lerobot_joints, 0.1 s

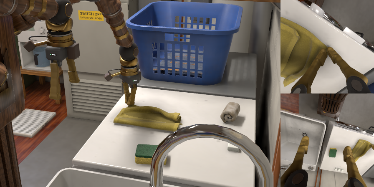R joints 127 10 72 104 123 73 -96, 364 19 269, 0 0 -100, 0 100 0, 100. L joints 118 10 -30 100 53 -29 -26, 405 453 28, 0 0 -100, -72 69 0, 2. Torso joints 453. Camera 821 -810 670, -26 87 -42, 96 28 -1
{"right_j1.pos": 126.8, "right_j2.pos": 9.6, "right_j3.pos": 71.7, "right_j4.pos": 104.4, "right_j5.pos": 123.0, "right_j6.pos": 72.7, "right_j7.pos": -96.4, "right_grip.pos": 100, "left_j1.pos": 117.6, "left_j2.pos": 9.6, "left_j3.pos": -30.4, "left_j4.pos": 100.4, "left_j5.pos": 53.0, "left_j6.pos": -28.9, "left_j7.pos": -25.9, "left_grip.pos": 2, "t1.pos": 453.4}

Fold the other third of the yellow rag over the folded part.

{"right_j1.pos": 126.8, "right_j2.pos": 9.5, "right_j3.pos": 71.7, "right_j4.pos": 104.4, "right_j5.pos": 123.0, "right_j6.pos": 72.7, "right_j7.pos": -96.3, "right_grip.pos": 100, "left_j1.pos": 116.8, "left_j2.pos": 9.9, "left_j3.pos": -29.2, "left_j4.pos": 100.3, "left_j5.pos": 53.6, "left_j6.pos": -27.5, "left_j7.pos": -26.2, "left_grip.pos": 6, "t1.pos": 453.4}
